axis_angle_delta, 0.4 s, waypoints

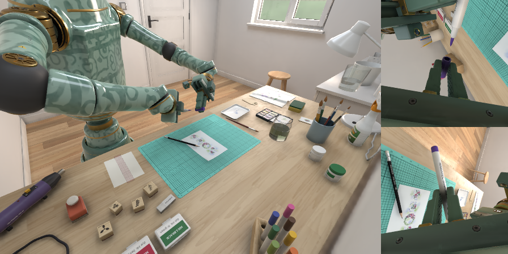R 444 -124 153, 13 78 -62, -3 62 78, 10. L 534 -152 190, -7 -93 -37, 49 29 -82, 12. Camera 557 -736 515, -8 81 -58, 99 11 1

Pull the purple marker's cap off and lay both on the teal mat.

right position: 0.9 -4.5 -4.7; rotation: -0.78 0.62 -0.06 24.9; gripper: 0.0
left position: 1.9 6.3 -6.1; rotation: 0.97 -0.22 0.05 26.3; gripper: 0.0
